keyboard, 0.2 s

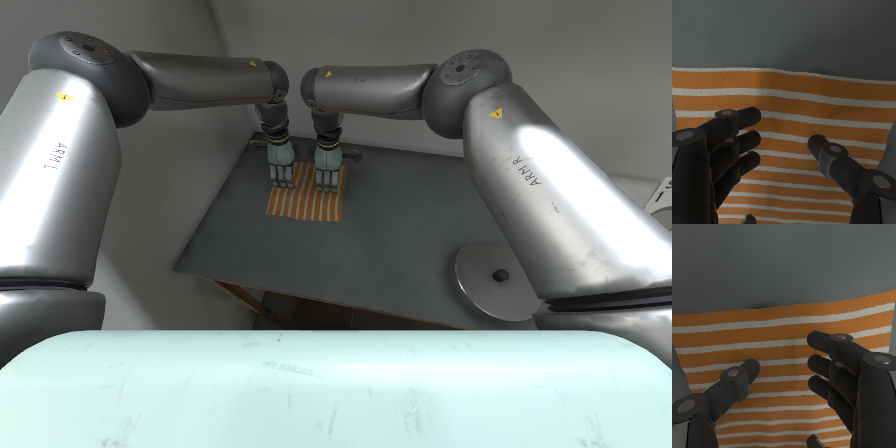R -21 547 500, 0 100 -1, -13 -1 -99, 42, tips 0 -31 145, 23 29 147, 0 29 147, -23 29 146. L -158 549 520, 0 100 -3, 13 3 99, 42, tips 0 31 145, 23 -29 147, 0 -29 147, -23 -29 147. Base. Head 0 58. Camera 1375, 0 85 53, 100 0 0

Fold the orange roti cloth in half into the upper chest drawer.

R> a1 f13 s1 L> a1 f12 s1
